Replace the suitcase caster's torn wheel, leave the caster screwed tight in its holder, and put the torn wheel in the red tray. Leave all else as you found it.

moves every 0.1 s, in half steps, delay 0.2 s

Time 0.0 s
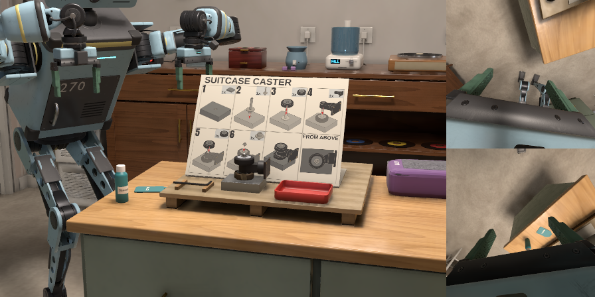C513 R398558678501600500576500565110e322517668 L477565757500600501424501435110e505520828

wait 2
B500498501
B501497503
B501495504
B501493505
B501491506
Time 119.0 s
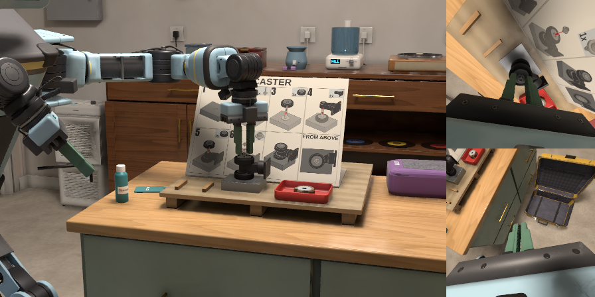C513 R440572515561577518528500404005e350508457 L513590625500600500591500542020e459540679

L500500500500500500480
hold
hold
hold
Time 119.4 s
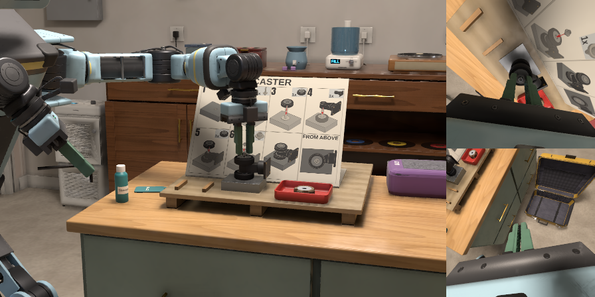C513 R440572515561577518528500404005e350508457 L513590625500600500590500544011e459540679

L500500500500508500500
L500500500500550500500
L500500500501594499500
L500500500501614499500e501496499
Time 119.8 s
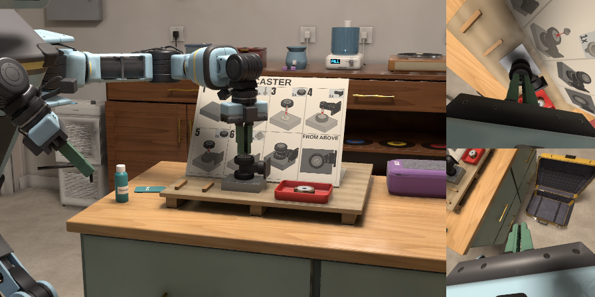C513 R440571515561577518528500404005e350508457 L513590625500600500593500537009e459540679

L500500500500618500500
L500500500499618499500
L500500500500618497500
L500500500501616499500e501498499
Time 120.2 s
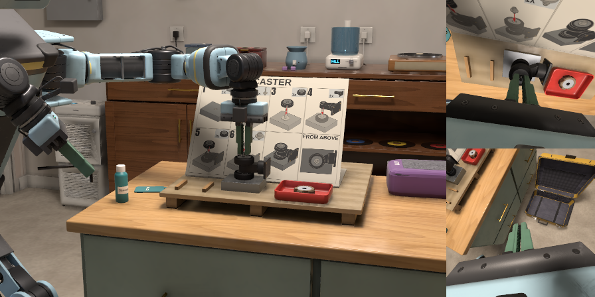C513 R440572515561577518528500404005e350508457 L513590625500600500584500445009e459540679

L500500500501616499500
L500500500499616499500
L500500500499618499500e500498500
L500500500501618499500
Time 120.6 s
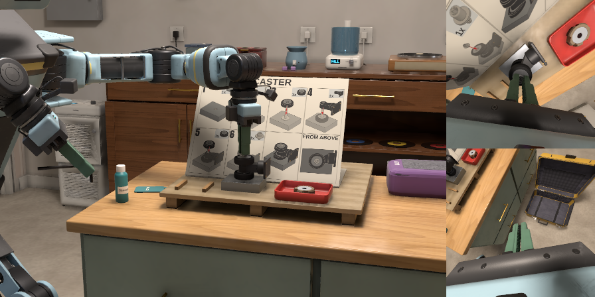C513 R440572515561577518528500404005e350508457 L513590625500600500512500401009e459540679

L500500500501618499500
L500500500500618500500e499498501
L500500500499618499500
L500500500500618497500
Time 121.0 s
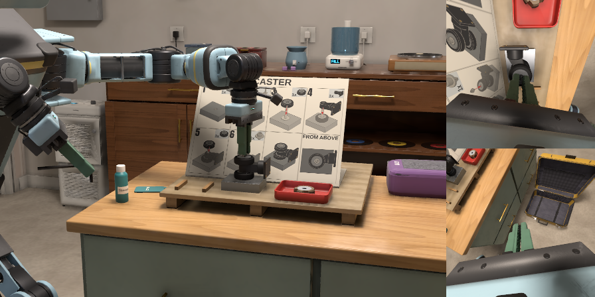C513 R440572515561577518528500404005e350508457 L513590625500600500439500421009e459540679

L499500501501620499500
L500500500501620499500e501498499
L500500500501618499500
L501500501499618499500
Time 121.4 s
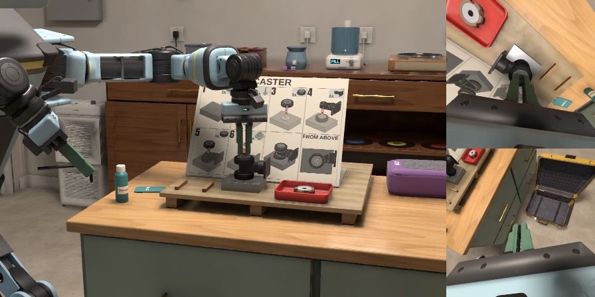C513 R440572515561577518528500404005e350508457 L513590625500600500400500509009e459539679

L501500501499620499500e499494504
L500500500500618497500
L500500500500618497500
L500500500501616499500
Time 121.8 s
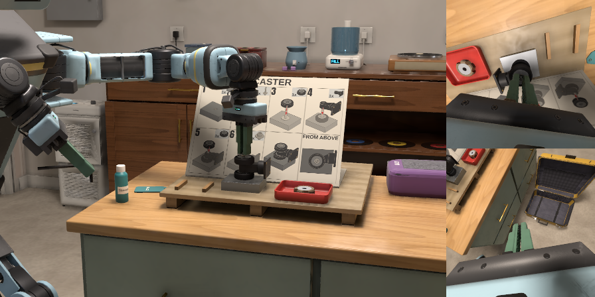C513 R440572515561577518528500404005e350508457 L513590625500600499436500577009e459539679

L500500500501616499500
L500500500500616497500e499496501
L500500500499614499500
L500500500499578499500
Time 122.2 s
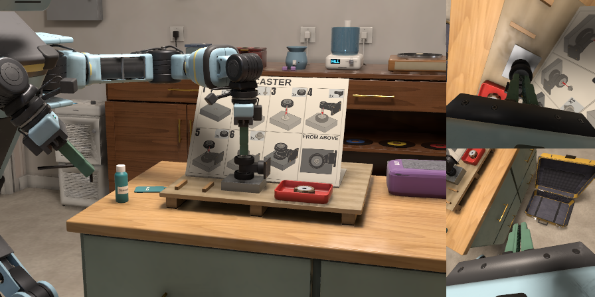C513 R440571515561577518528500404005e350508457 L513591625500600500517500598009e459539679

L500500500500532500500
hold
hold
L500500500500500500511
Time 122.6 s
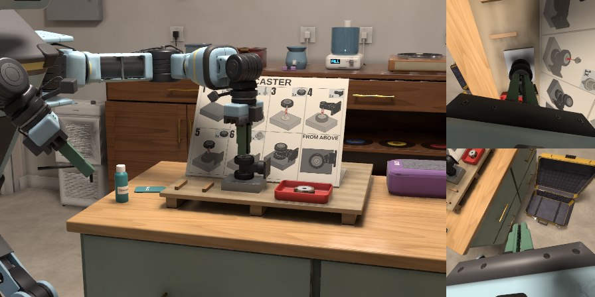C513 R440572515561577518528500404005e350508457 L513591625500600500559500580009e459539679

hold
hold
hold
L500500500500496500500
L500500500500460500500
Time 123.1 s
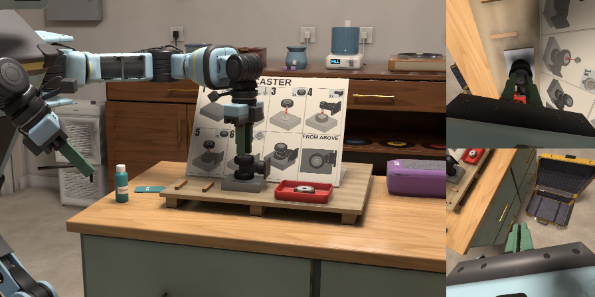C513 R440571515561577518528500404005e350508457 L513591625500600500559500580020e459539679

L500500500500414500500
L500500500499388501500e501498499
L500500500499382501500
L500500500500380500500
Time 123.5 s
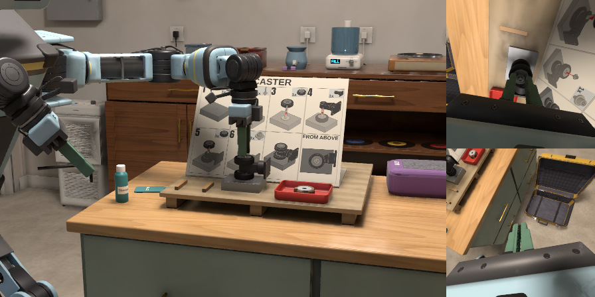C513 R440571515561577518528500404005e350508457 L513591625500600500521500598020e459539679

L500500500501382501500
L500500500499382501500e501498499
L500500500499382501500
L500500500499380501500
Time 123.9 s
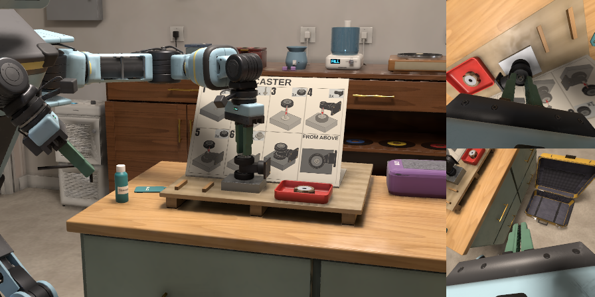C513 R440571515561577518528500404005e350508457 L513591625500600500429500570020e459539679

L500502500500382503500e503500497
L500500500501382501500
L500498500500382500500
L500498500499382501500e501498499
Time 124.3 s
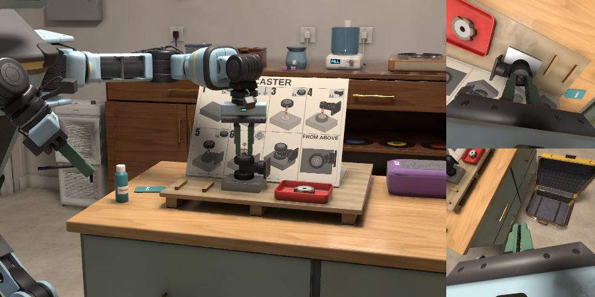C513 R440572515561577518528500404005e350508457 L513591625500600500400500500020e459539679

L501500501499382501500
L500500500499380501500
L500502500500382503500e500498500
L500500500500382503500
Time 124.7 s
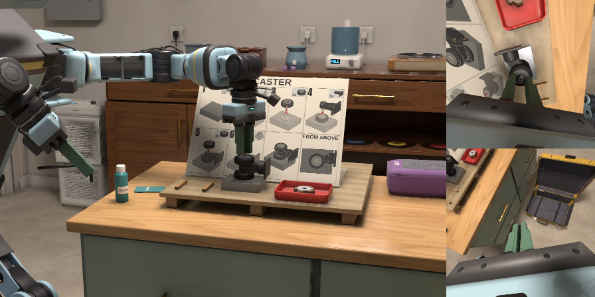C513 R440571515561577518528500404005e350508457 L514590625500600499437500422020e459539679

L500500500500382500500
L500500500500382500500
L500500500499382501500e501498499
L500500500499382501500
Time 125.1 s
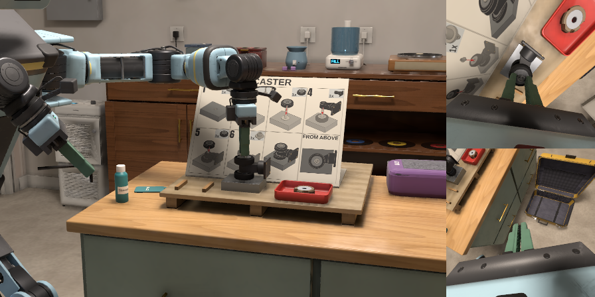C513 R440571515561577518528500404005e350508457 L513591625500600500521500402020e459540679

L500500500499380501500
L499500501500380503500
L500500500500382503500e500498500
L500500500500382500500
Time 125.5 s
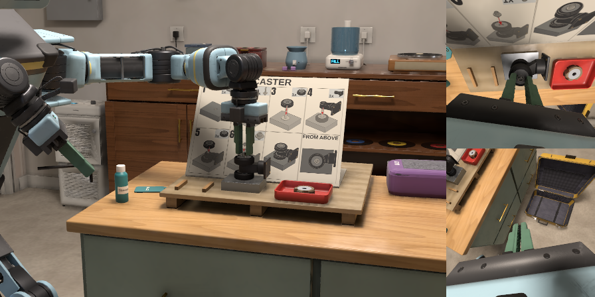C513 R440571515561577518528500404005e350508457 L513591625500600500594500466020e459540679

L500500500500386500500
L500500500500422500500
L500500500500468500500
hold
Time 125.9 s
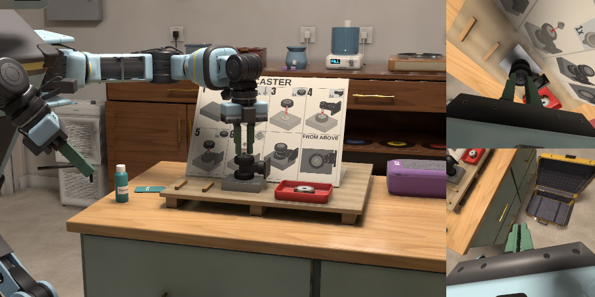C513 R440571515561577518528500404005e350508457 L513591625500600500591500541020e459540679

hold
L500500500500500500480
hold
hold
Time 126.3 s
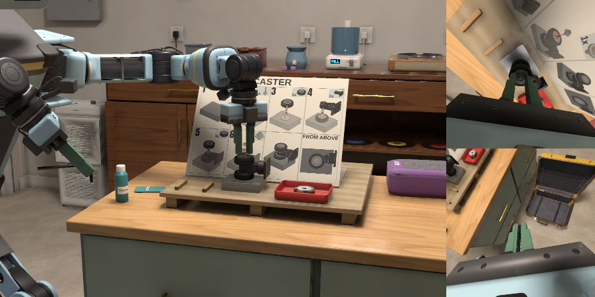C513 R440571515561577518528500404005e350508457 L513591625500600500590500543020e459540679

hold
L500500500500504500500
L500500500500540500500e501496499
L500500500500588500500
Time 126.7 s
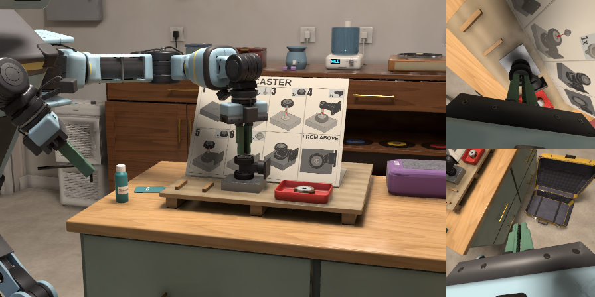C513 R440571515561577518528500404005e350508457 L513591625500600500590500543008e459540679

L500500500500612500500
L500500500501618499500e501498499
L500500500500620497500
L500500500499618499500
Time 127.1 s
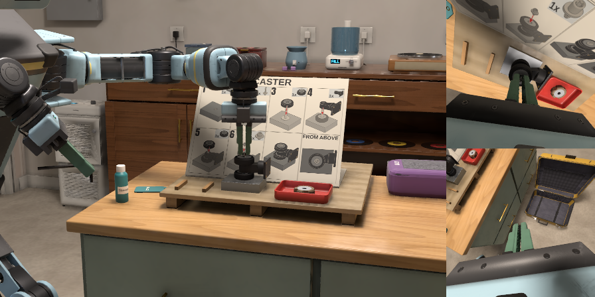C513 R440572515561577518528500404005e350508457 L513591625500600500598500480008e459540679

L500500500500618500500e500496500
L500500500501618499500
L500500500501618499500
L500500500501618499500
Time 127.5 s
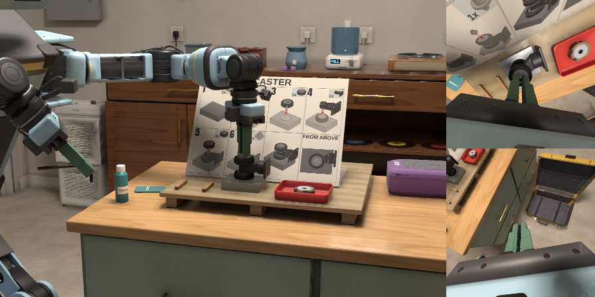C513 R440572515561577518528500404005e350508457 L514591625500600500546500411008e459539679

L500500500499618499500
L499500501499620499500e500492503
L499500501501620499500
L499500501501618499500
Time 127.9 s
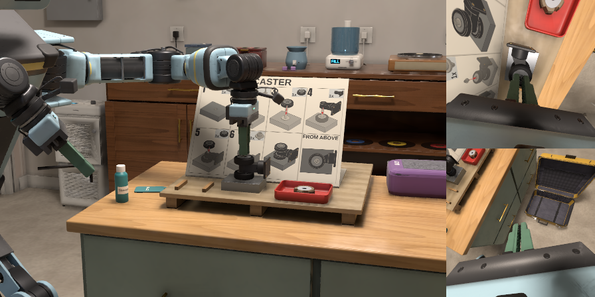C513 R440571515561577518528500404005e350508457 L514591625500600499460499408008e459540679

L500500500501618499500
L500502500501620499500
L500500500501618499500e499494501
L500500500500618500500
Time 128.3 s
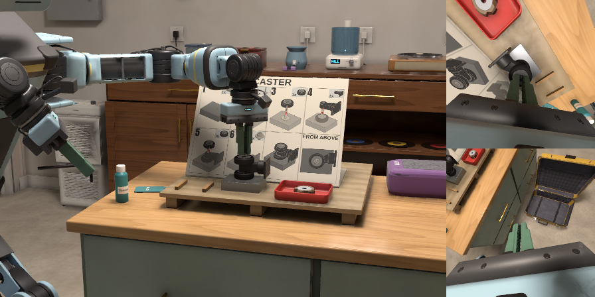C513 R440571515561577518528500404005e350508457 L513591625500600500403500474008e459539679

L501500501499618499500
L501500501500618497500
L500500500500618497500
L500502500501620499500
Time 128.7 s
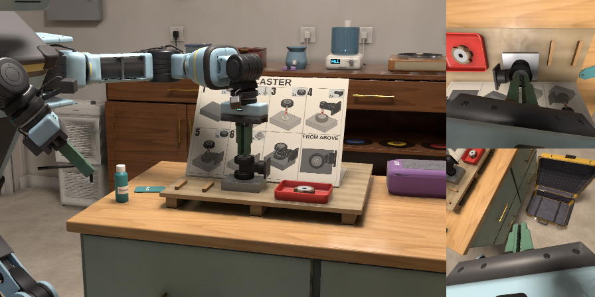C513 R440572515561577518528500404005e350508457 L513591625500600499419500559008e459539679

L500502500501620499500e499492501
L500500500500618497500
L501500501499618499500
L501500501500616500500
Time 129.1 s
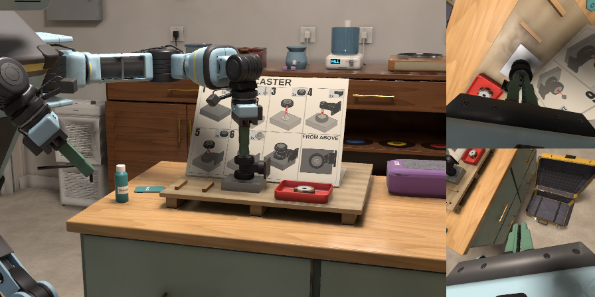C513 R440571515561577518528500404005e350508457 L513591625500600500506500600008e459539680

L500500500501580499500
hold
L500500500500506500500
hold
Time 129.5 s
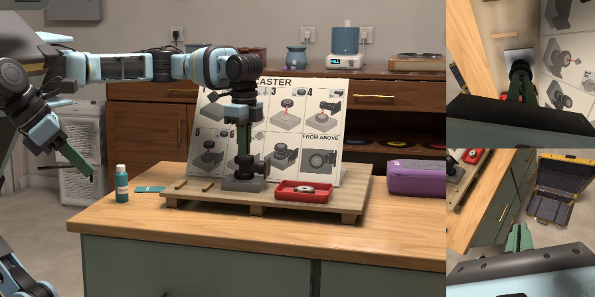C513 R440572515561577518528500404005e350508457 L513591625500600500559500581008e459539679

hold
L500500500500500500512
hold
hold
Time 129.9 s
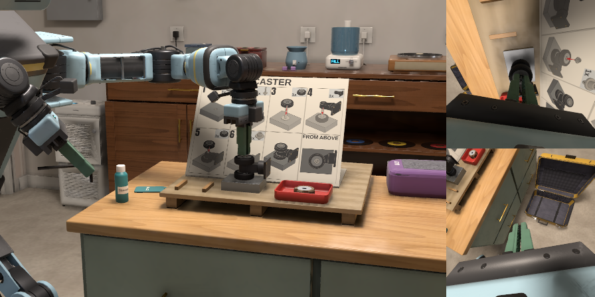C513 R440571515561577518528500404005e350508457 L513591625500600500560500580008e459539679

hold
L500500500500496500500
L500500500500460500500
L500500500500412500500
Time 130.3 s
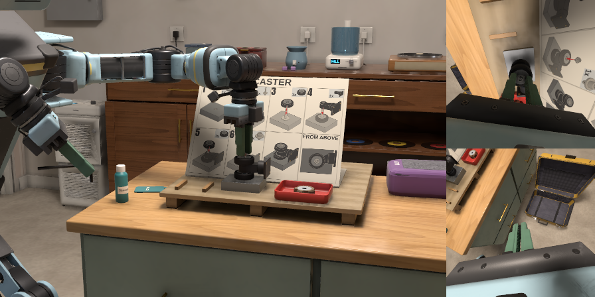C513 R440571515561577518528500404005e350508457 L513591625500600500560500580020e459539679

L500500500499388501500e500498500
L500500500499382501500
L500500500500382500500
L500502500501382501500e500498500
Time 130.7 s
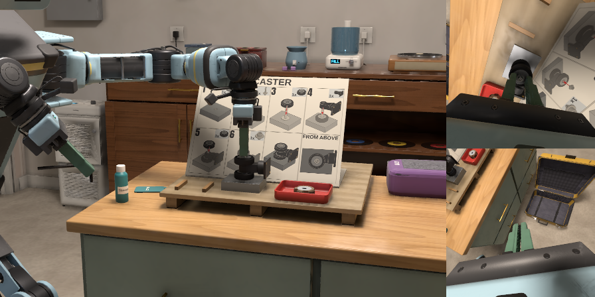C513 R440571515561577518528500404005e350508457 L513591625500600499499501600020e459539679

L500500500499382501500
L500498500499382501500
L500500500499382501500
L500502500500380503500e500494500
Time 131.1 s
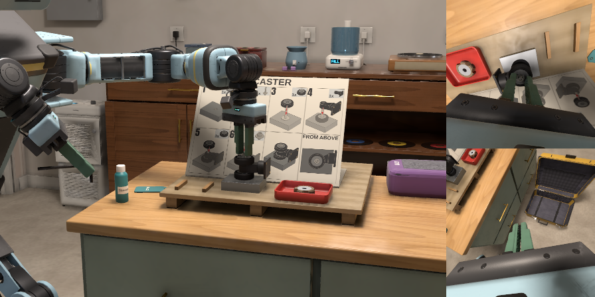C513 R440572515561577518528500404005e350508457 L513591625500600499422501562020e459539680

L500500500500380503500
L501498499500382500500
L500500500501382501500
L500500500500382503500
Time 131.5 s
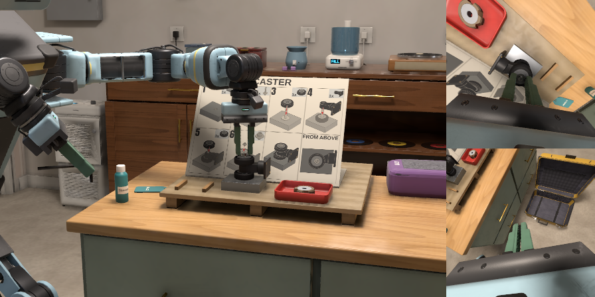C513 R440571515561577518528500404005e350508457 L513591625500600499403500478020e459539680

L500500500499382501500
L500502500500380500500e500498500
L500500500500382500500
L500498500499382501500
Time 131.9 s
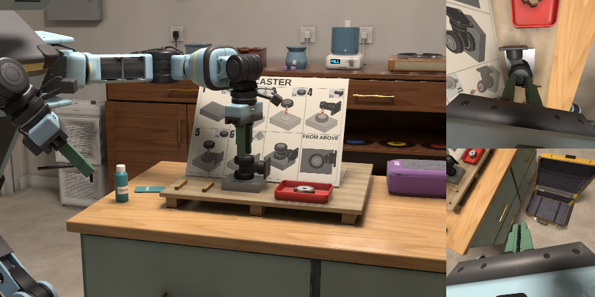C513 R440571515561577518528500404005e350508457 L513591625500600500467500406020e459540679

L499500501499382501500
L500500500499382501500e501498499
L500500500500380503500
L500500500499382501500
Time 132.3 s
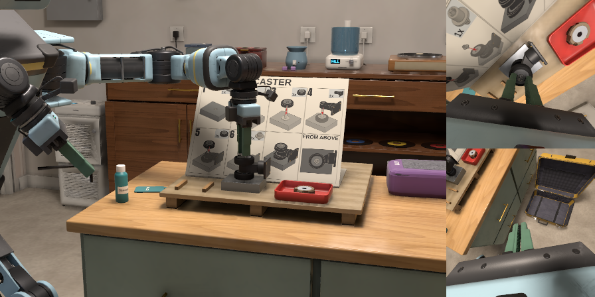C513 R440571515561577518528500404005e350508457 L513591625500600500542500409020e459540680

L500502500500382500500e500498500
L500500500500382500500
L500498500499382501500
L500502500500384503500
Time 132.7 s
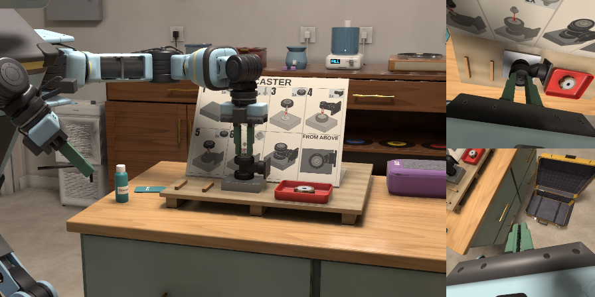C513 R440571515561577518528500404005e350508457 L513591625500600500597500476020e459540679

L500500500501420501500
L500500500500468500500
hold
hold
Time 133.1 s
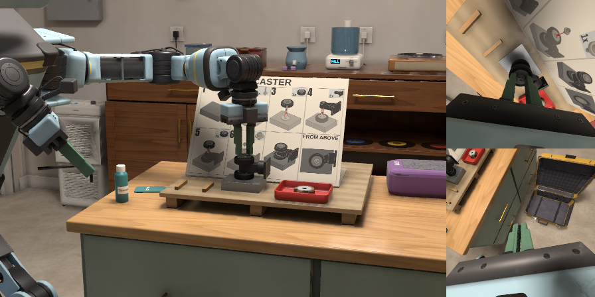C513 R440572515561577518528500404005e350507457 L513591625500600500590500544020e459540679

L500500500500502500480
hold
hold
hold
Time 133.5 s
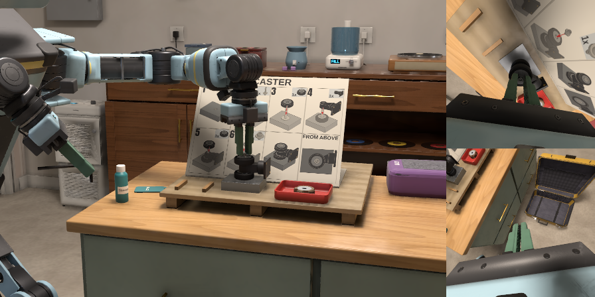C513 R440571515561577518528500404005e350507457 L513591625500600500590500543009e459540679

L500500500500502500500e500490503
L500500500500540500500
L500500500500588500500
L500500500501612499500
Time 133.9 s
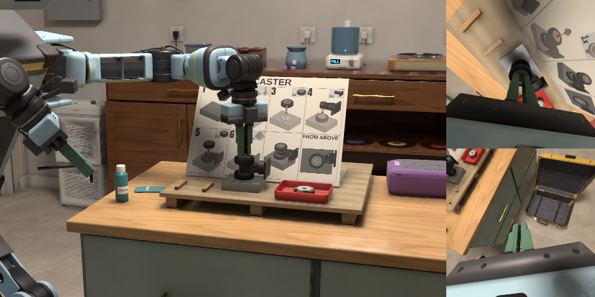C513 R440572515561577518528500404005e350508457 L513591625500600500592500539009e459539679

L500500500500616497500
L500500500499618499500
L500500500500618500500e499492501
L500500500501618499500
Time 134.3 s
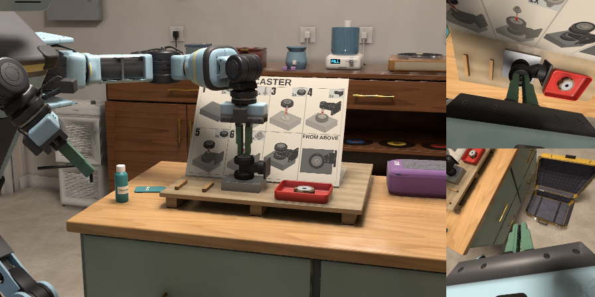C513 R440571515561577518528500404005e350508457 L513591625500600500591500459009e459540680

L500500500501620499500
L500500500501620499500
L500500500500618500500
L500500500499618499500
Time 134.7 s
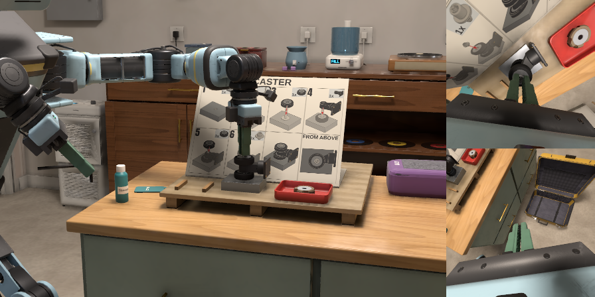C513 R440572515561577518528500404005e350508457 L513591625500600500525500403009e459539679

L499500501500620497500e500498500
L499500501500618497500
L500500500501618499500
L500500500501620499500e503498497
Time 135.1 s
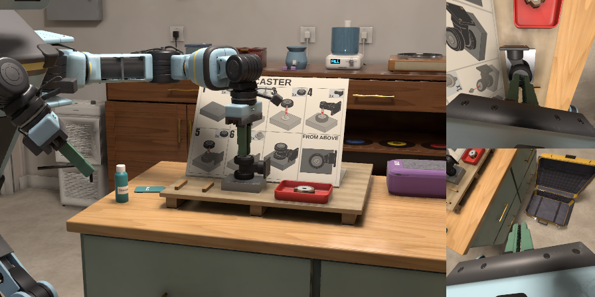C513 R440571515562577518528500404005e350508457 L513591625500600500440500420009e459540679

L500500500501618499500
L500500500500618500500
L500500500500618500500e499496501
L500500500500618497500
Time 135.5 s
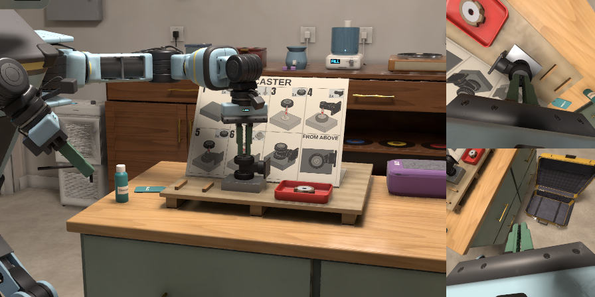C513 R440572515561577518528500404005e350508457 L513591625500600500400500496009e459539679

L501500501500618497500
L501500501499620499500
L500500500500618497500
L500500500500618497500e500496500
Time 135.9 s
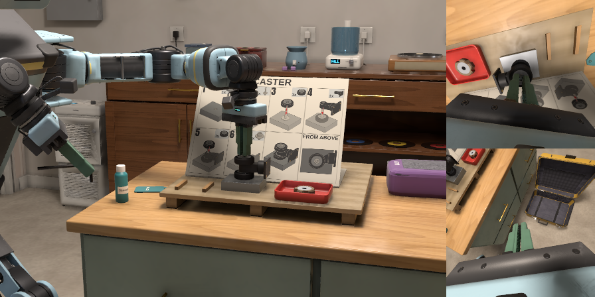C513 R440571515561577518528500404005e350508457 L513591625500600500434500575009e459539679

L500500500501620499500
L500500500501620499500
L500500500499616499500
L500500500499580499500
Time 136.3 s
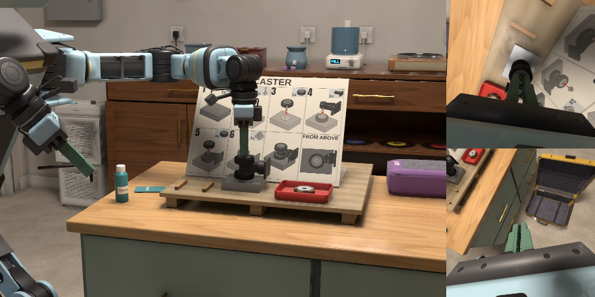C513 R440572515561577518528500404005e350507457 L513591625500600500528500596009e459539679

L500500500500532500500
hold
hold
L500500500500500500511
